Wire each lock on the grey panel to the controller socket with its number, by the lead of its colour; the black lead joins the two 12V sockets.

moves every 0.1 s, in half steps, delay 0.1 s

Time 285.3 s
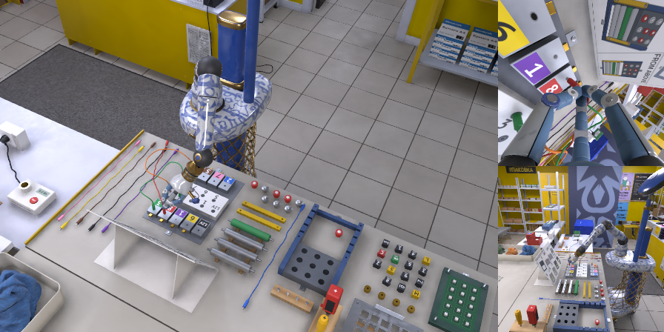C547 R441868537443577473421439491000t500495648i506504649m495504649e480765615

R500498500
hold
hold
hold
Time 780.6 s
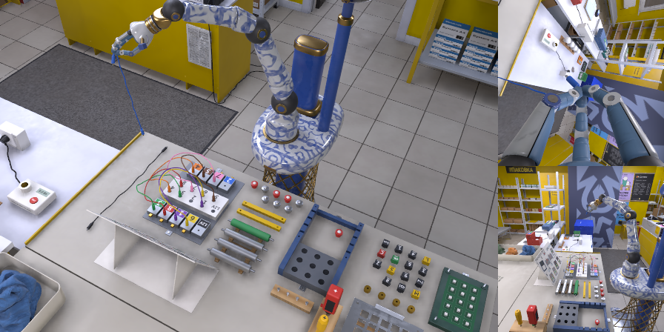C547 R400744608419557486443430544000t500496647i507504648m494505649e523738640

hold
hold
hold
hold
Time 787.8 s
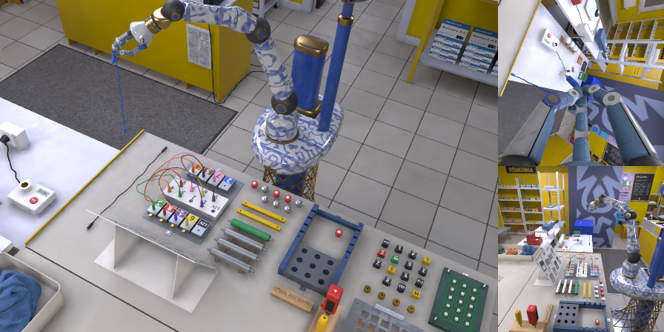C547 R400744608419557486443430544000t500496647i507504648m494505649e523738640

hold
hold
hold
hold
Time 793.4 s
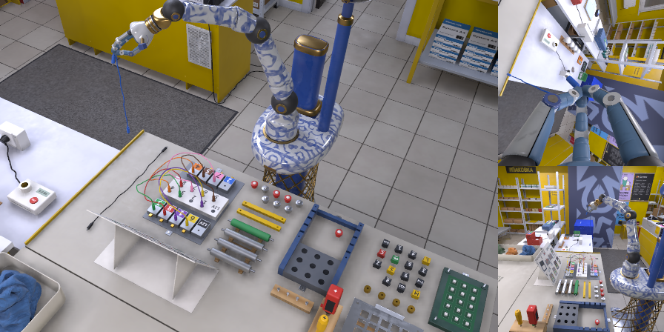C547 R400744608419557486443430544000t500496647i507504648m494505649e523738640

hold
hold
hold
hold
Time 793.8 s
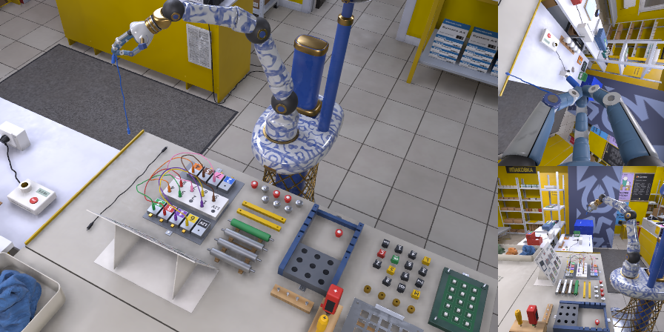C547 R400744608419557486443430544000t500496647i507504648m494505649e523738640

hold
hold
hold
hold
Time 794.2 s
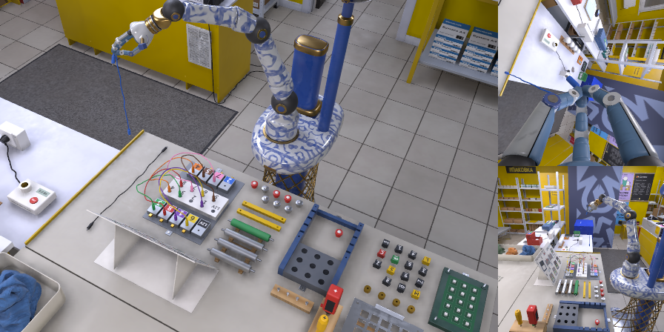C547 R400744608419557486443430544000t500496647i507504648m494505649e523738640

hold
hold
hold
hold
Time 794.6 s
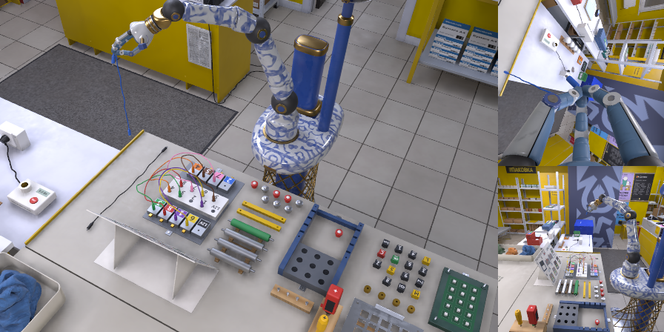C547 R400744608419557486443430544000t500496647i507504648m494505649e523738640

hold
hold
hold
hold
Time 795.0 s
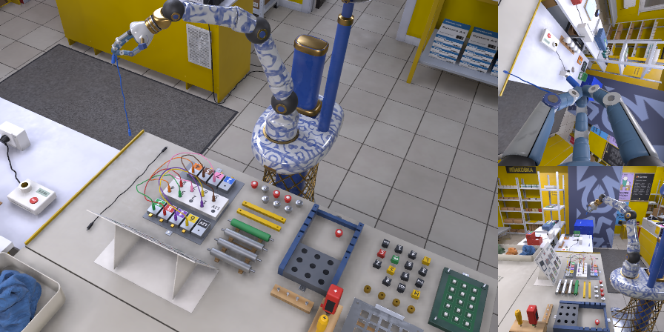C547 R400744608419557486443430544000t500496647i507504648m494505649e523738640

hold
hold
hold
hold
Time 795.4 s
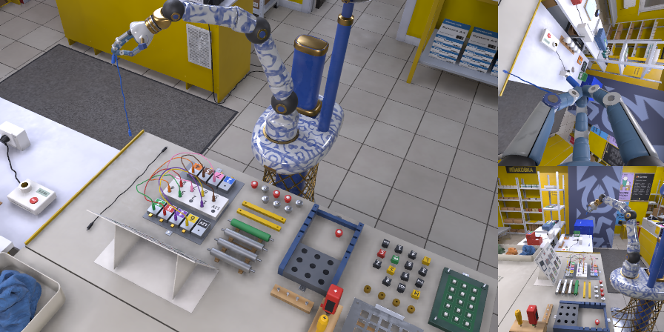C547 R400744608419557486443430544000t500496647i507504648m494505649e523738640

hold
hold
hold
R496510499
R491524496
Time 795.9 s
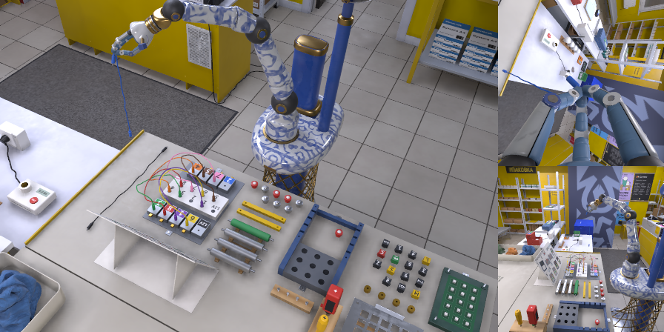C547 R400744608419557486443430544000t500496647i507504648m494505649e523738640

R484540492
R480550490
R478556491
R476560491
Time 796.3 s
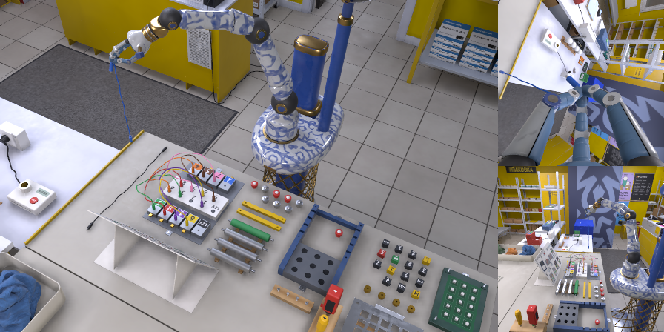C547 R396753607419557486443430544000t500496647i507504648m494505649e522739640

R474558490
R475556488
R478550489
R480544490
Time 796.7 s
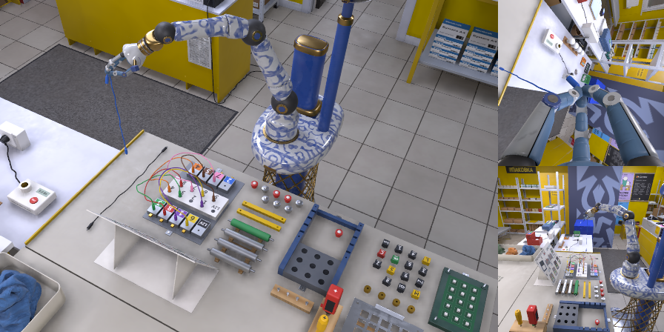C547 R390766604419557486443430544000t500496647i507504648m494505649e518741639

R483538493
R487532495
R495528496
R501526496501500498500
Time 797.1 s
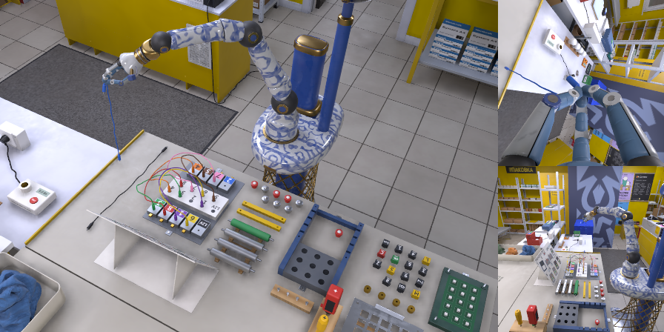C547 R388774603419557486443430544000t500496647i507504648m494505649e516742639

R506524496501500496500
R510524491501502496500
R517522483501506496500
R525520473503508497500
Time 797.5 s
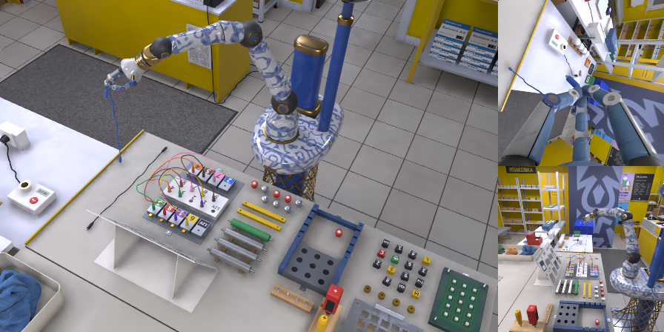C547 R390779601420559488443431544000t500496647i507504648m494505649e516741637

R534518464505510493500e513492477
R543518455507512492500e515492474
R551522447510516491500
R558524439512518492500
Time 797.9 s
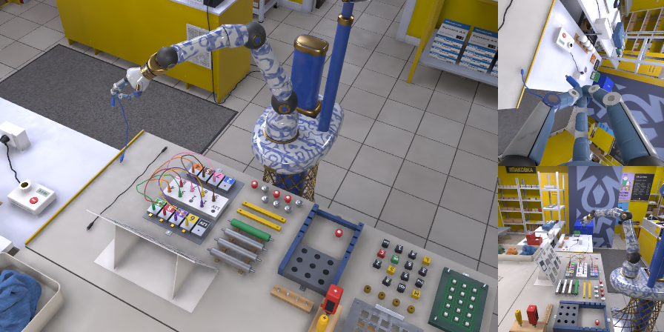C547 R397783594422562496443431545000t500496647i507504648m494505649e519740633

R565526433513522490500
R570530431511526487500
R574538426512528485500
R573546423512530485500
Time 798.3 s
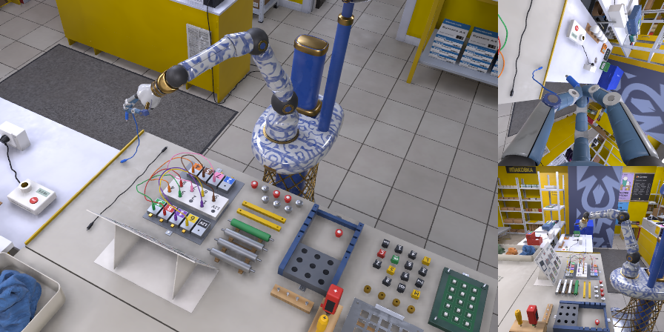C547 R413790579429568516446432549000t500496647i507504648m494505649e520741621

R573554423510532485500
R573562423508534484500
R572570425508534486500e462552421
R570576424509534488500
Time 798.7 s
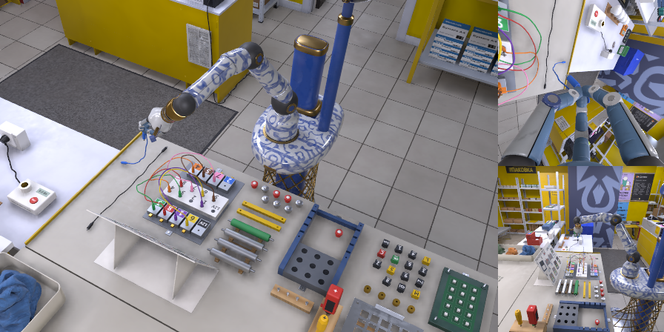C547 R426800566440573534451434556000t500496647i507504648m494505649e516746610

R564582430507534488500
R562588434506534490500
R557594441506532491500
R558598445505528493500
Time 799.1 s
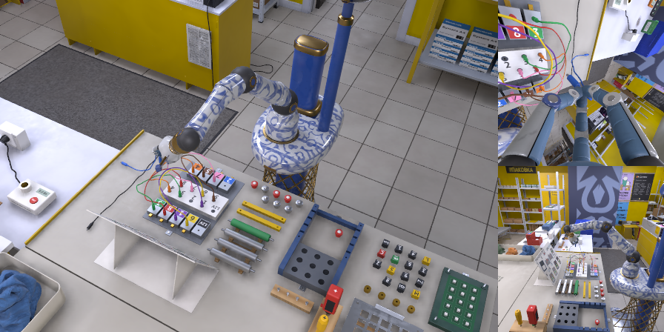C547 R442820550458575551462434565000t500496647i507504648m494505649e509763588

R555600453505524493500
R551602462505522493500
R546600475504520495500e489566461
R542594486501518496500
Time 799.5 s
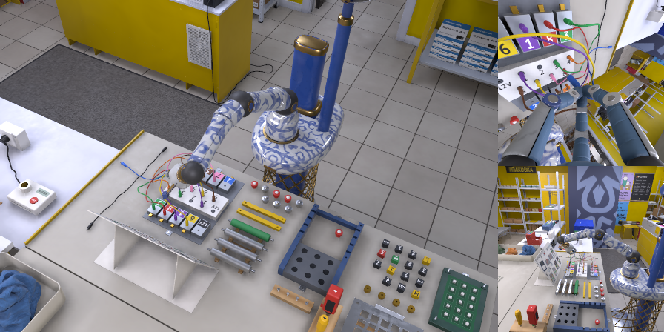C547 R453841542470574560470433568000t500496647i507504648m494505649e508778576

R537584499501512498500
R531574510501508498500
R524562520499506497500
R518550526
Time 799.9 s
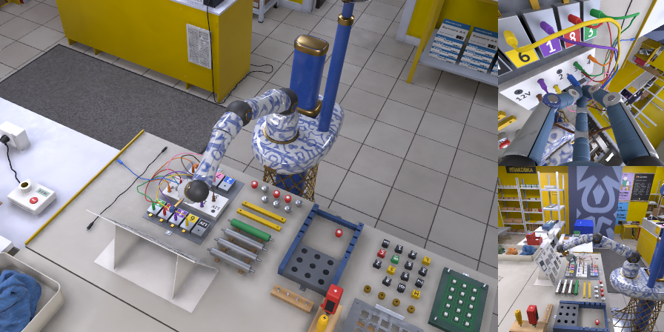C547 R459856543475574563474432569000t500496647i507504648m494505649e507783574

R514538529498502499500
R512530529
R509522525
R506514522
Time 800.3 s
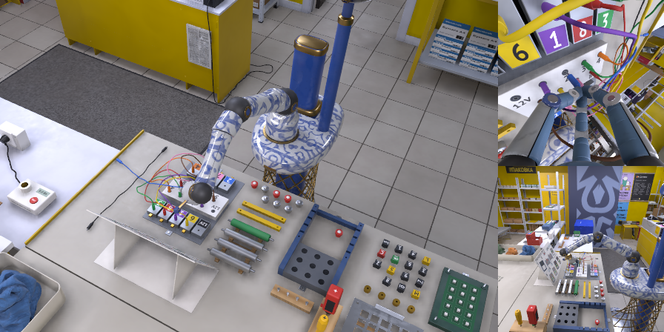C547 R462864549476574563474433570000t500496647i507504648m494505649e506780577

R505510515
R503506508
hold
hold
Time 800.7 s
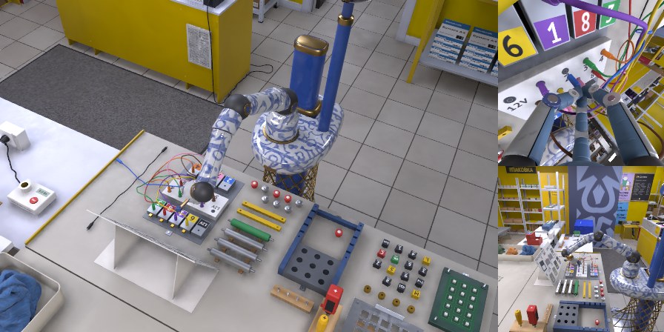C547 R463866552476574562474433570000t500496647i507504648m494505649e506779578

hold
hold
R499504502504500501500
R499510502506500502500e494518493
hold
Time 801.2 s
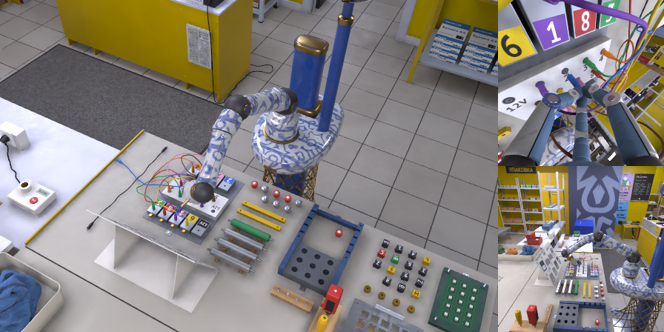C547 R463866552476573564475432569000t500496647i507504648m494505649e506779577

R502504501502500501500
hold
hold
hold
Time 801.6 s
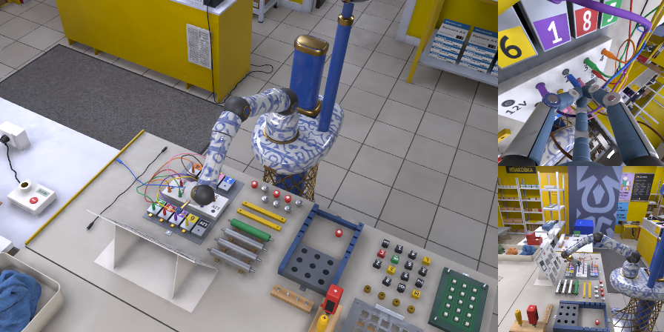C547 R463867552475572565475431568000t500496647i507504648m494505649e505781577

hold
R500502500
hold
R499502497
R501502498
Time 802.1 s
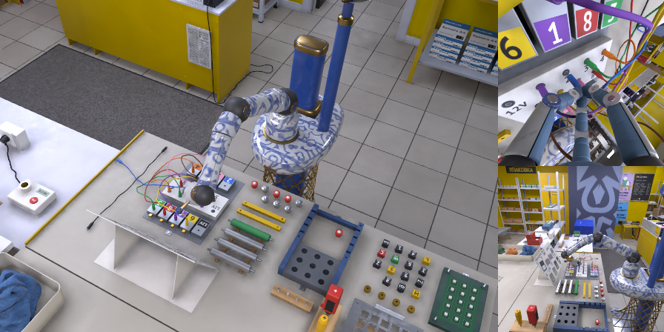C547 R463868552475572565475431568000t500496647i507504648m494505649e505781577

R500504500
hold
R500502500
R500502500
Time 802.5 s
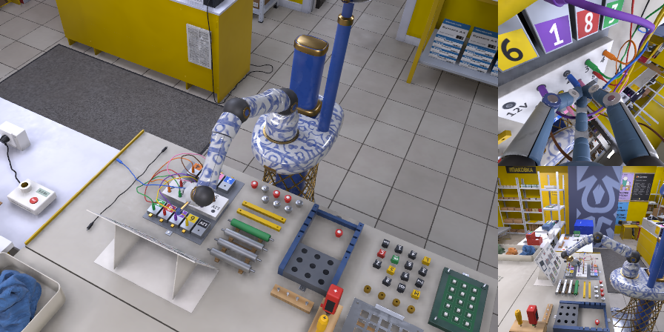C547 R463868552475572565475431568000t500496647i507504648m494505649e505782576

R500502500
R500502500
R500502500
R500504500
Rt500513493
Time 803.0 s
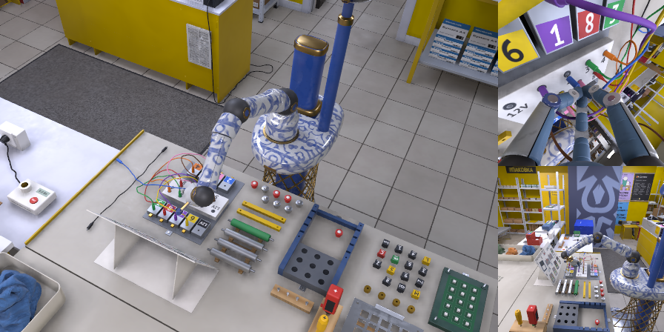C547 R463869551475572565475431568000t500496647i507505648m494505649e505782576

R500500500
hold
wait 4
R500498500
R500494500
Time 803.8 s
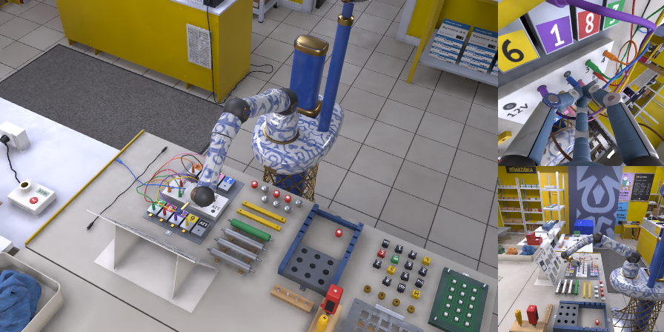C547 R463869551475572565475431568000t500496647i507505648m494505649e505782576

R498494499
R496494499
hold
hold
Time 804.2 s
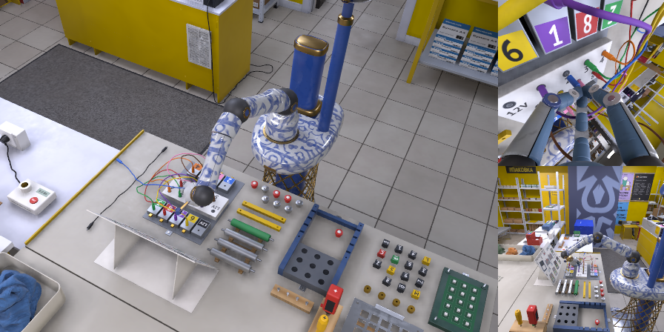C547 R463868551475572565475431568000t500496647i507505648m494505649e505782576

hold
hold
R498502499
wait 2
R499502502
hold
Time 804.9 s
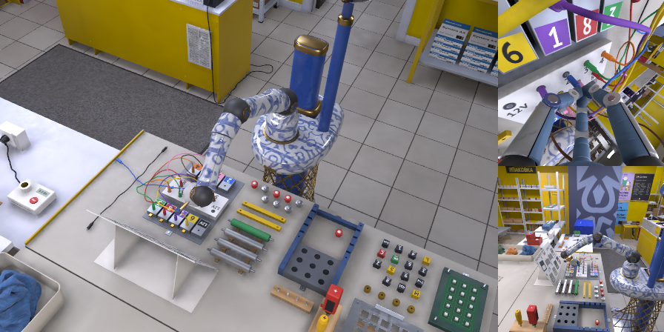C547 R463868551475572565475431568000t500496647i507505648m494505649e505782576

hold
hold
R503500499
hold
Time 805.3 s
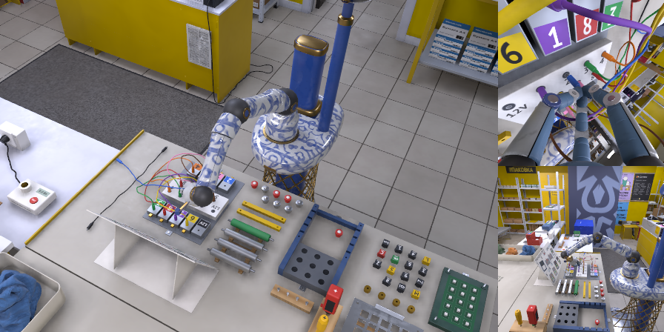C547 R462868551475572565475431568000t500496647i507505648m494505649e505782576

R504500500
hold
hold
R500502500
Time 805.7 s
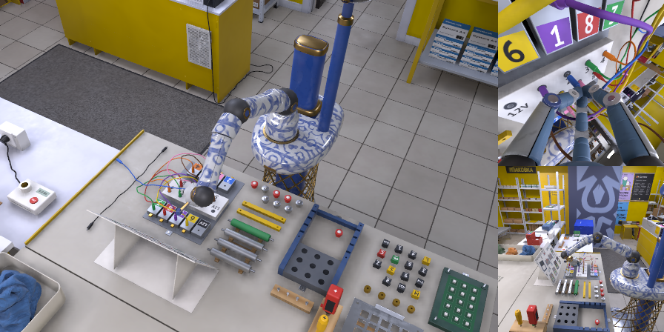C547 R463868551475572565475431568000t500496647i507505648m494505649e505782576

hold
R500502500
R500502500
R500504500
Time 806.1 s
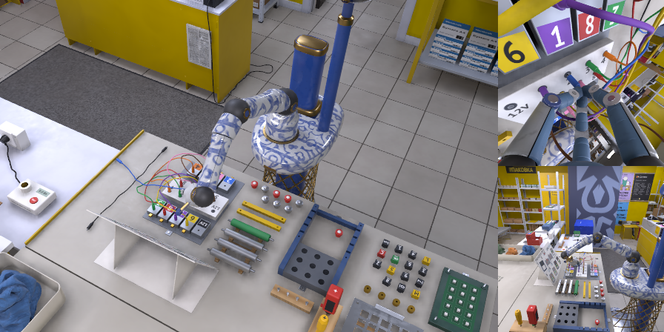C547 R463869551475572565475431568000t500496647i507505648m494505649e505782576

hold
R500500500
hold
hold
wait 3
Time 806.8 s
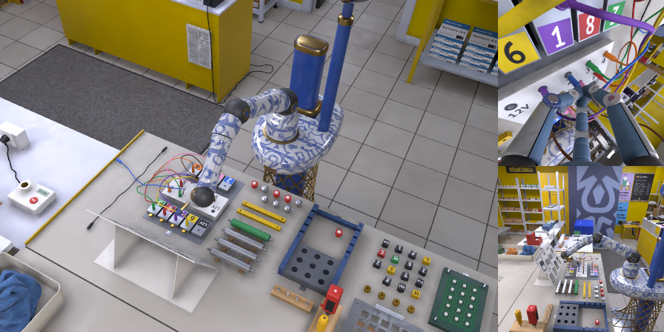C547 R463869551475572565475431568000t500496647i507505648m494505649e505782576

hold
R499500502
R499502502
R499504502
R499508502
R500510500
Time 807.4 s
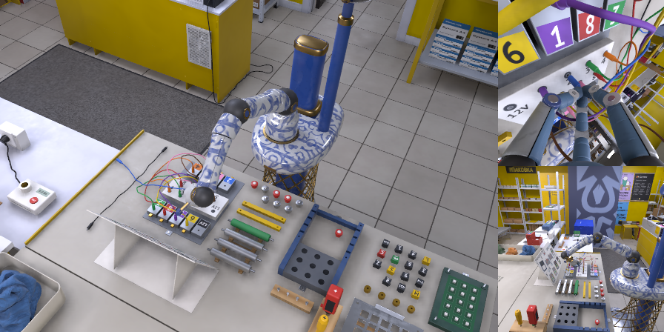C547 R463869551475572565475431568000t500496647i507505648m494505649e505783576

R500512500
Rt500511495i485490491m515489490
R500508500t500506497i490492494m510492494
hold
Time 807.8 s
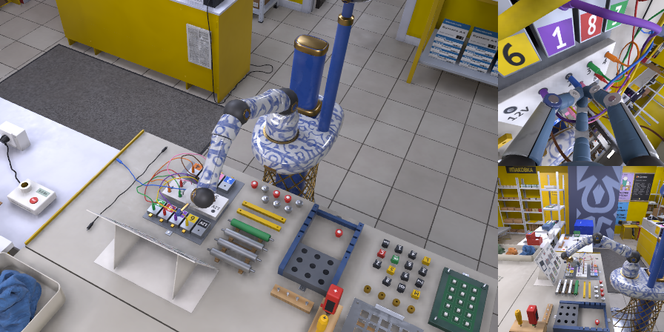C547 R463870551475572565475431568000t500498647i507507648m495506649e505783575

Rt500507496m510491493
hold
hold
hold
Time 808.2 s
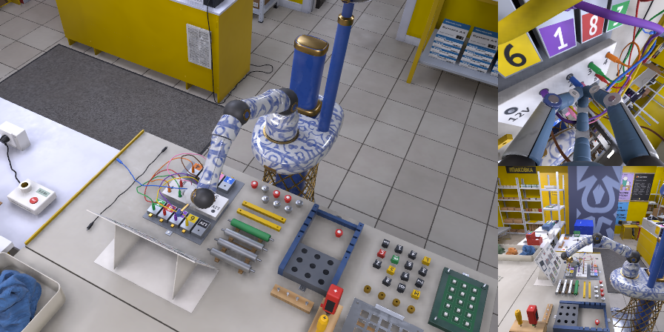C547 R463871551475572565475431568000t500497647i507506648m495507649e505783575

hold
hold
hold
hold
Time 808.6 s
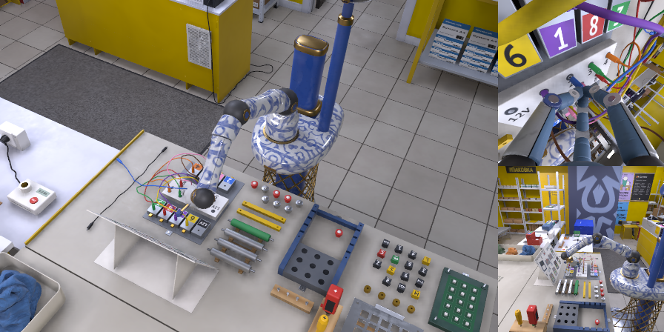C547 R463871551475572565475431568000t500497647i507506648m495507649e505783575

hold
hold
hold
hold
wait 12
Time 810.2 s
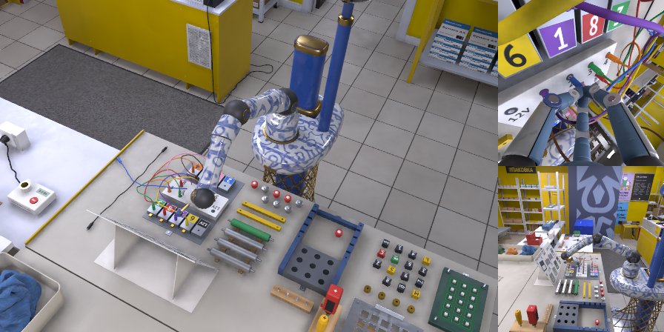C547 R463871551475572565475431568000t500497647i507506648m495507649e505783575

hold
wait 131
R500498500t500507496
R499494502t500503498i494495496m505493495
R498492506494500498500t500496499i500498498m499497497
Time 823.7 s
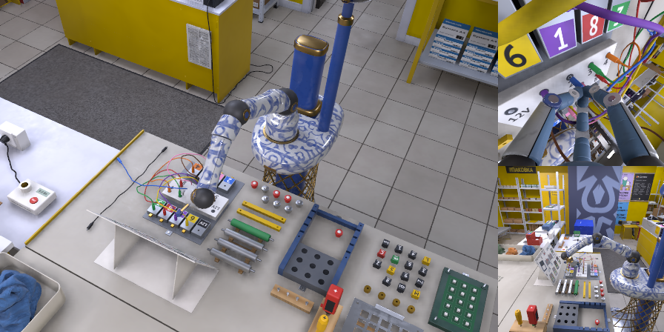C547 R463871551475572565475431568000t500496647i507505648m495506649e505783576

R496492511489500496500t500493499i503500498m496500498
R497494514480500490500i503501499m496500499
R497496512470500488500
R498498510466502487500i502503500
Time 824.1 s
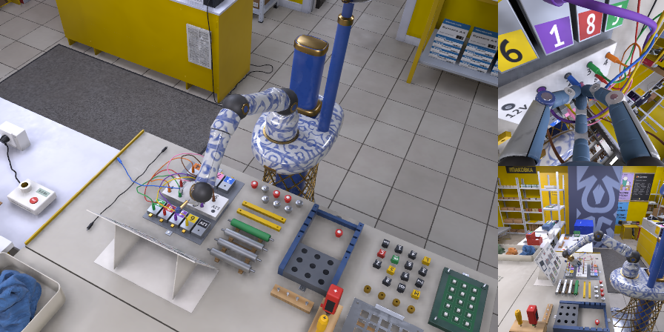C547 R463870553479580557472439575005t500489646i509504646m491505647e503775583

R499500508465502486500
R497504507466500487500i501503501
R497506507465500486500i501502501
R497506507465500484500
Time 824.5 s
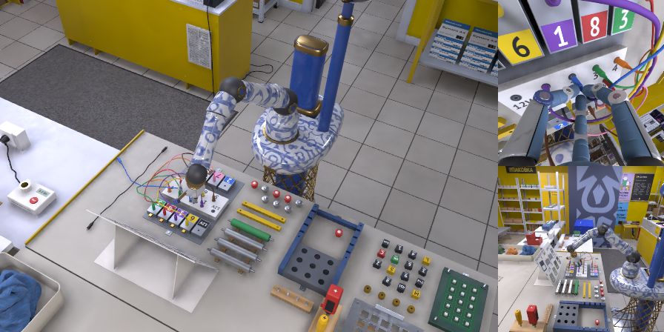C547 R462870554486592536468462587007t500489646i510506646m490505647e500767594

R496506509465500484500i500501501e476478568
R499510508465500486500i500499500e476484568
R498510506466500487500i499499500e478488562
R499506504480500492500e485494539
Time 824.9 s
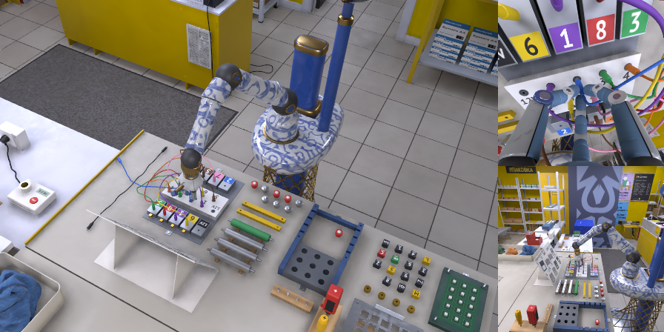C547 R462872554496599512465487593008t500489646i511507647m490505647e496763608

hold
Ri499499500
hold
Rt500503499i496497498m505498498
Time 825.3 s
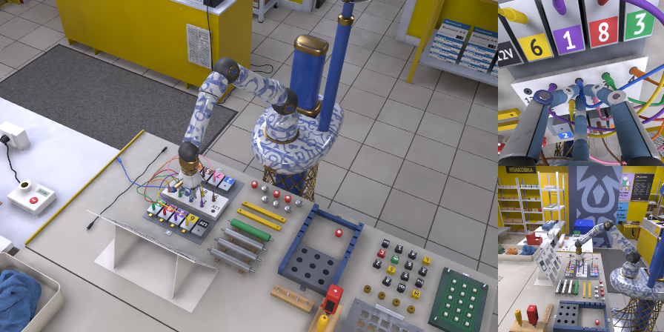C547 R462872555498600506465494594008t500488647i510507647m490505647e495763610

R500502496t500506498i492495496m508496496
R501502492
R501506492m508496496
R501510496
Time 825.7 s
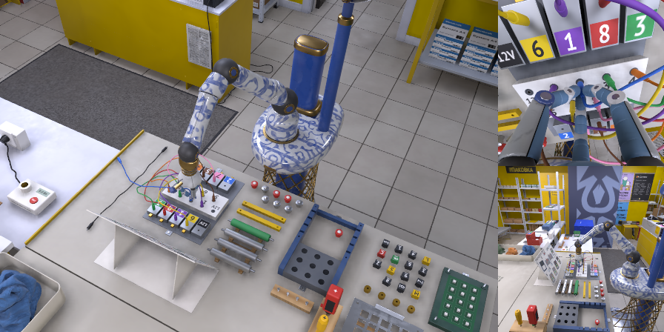C547 R462873553498600506465494594005t500490646i509506647m491505646e495763609

R500512500t500505497
R500516500
R500518500
R501520498
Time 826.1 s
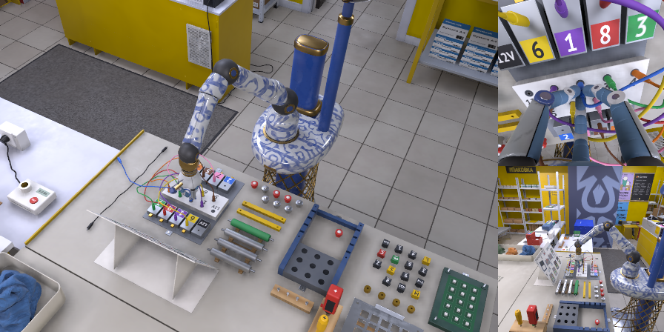C547 R462873554498600506465494594005t500490646i510506646m491505646e495763608

R501522498
R501522498
hold
R500518500
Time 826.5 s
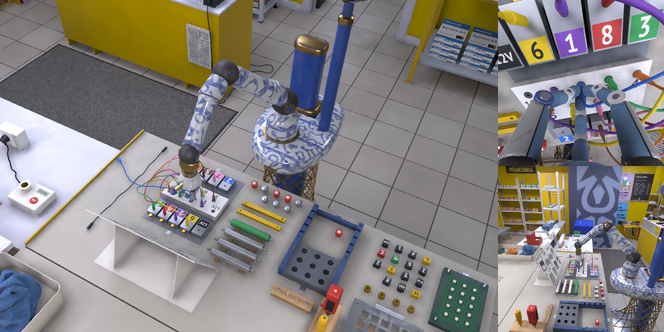C547 R462874553498600506465494594005t500490646i510506646m491504646e494764608

hold
hold
hold
hold
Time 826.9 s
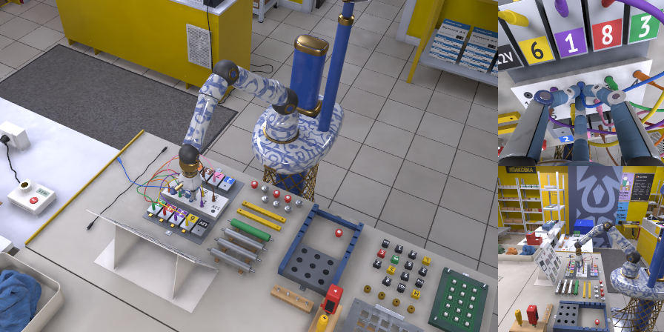C547 R462874553498600506465494594005t500490646i510506646m491504646e494764608

hold
R500510500t500505498
R500502500t500503498i494496497m506497497
R500498500t500499500i498499499m501500499
R500494500t500496500i502501500m497503500
R501480496t500496501i503502501m496503501
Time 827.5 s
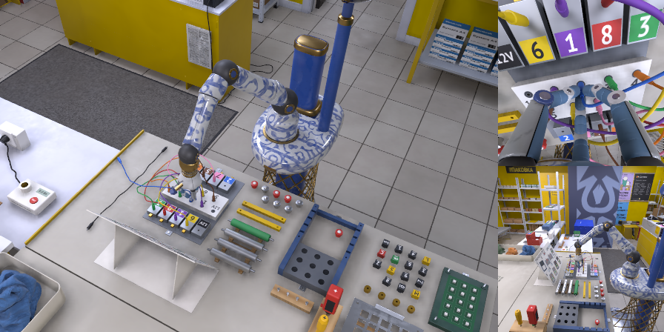C547 R462874553498600506465494594006t500489646i510506646m490505646e495764608

R504462489t500496501i503502500m496503501
R510442474t500498500i503501500
R515426456i501500500m499501500e519484495
R515412446498492499500
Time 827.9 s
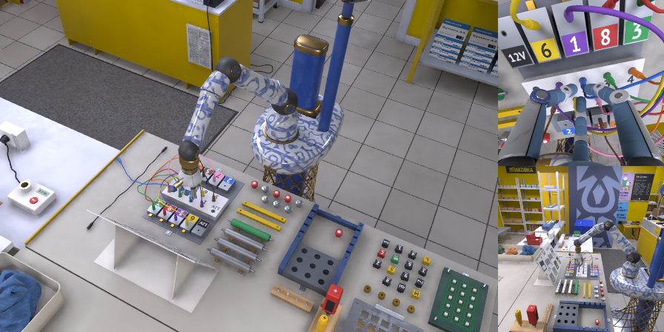C547 R463867551498600506465494594014t500485647i513508646m487508647e497761608

R508404447499484497500
R499400454499470497500
R490404464500456500500
R483414478500444500500
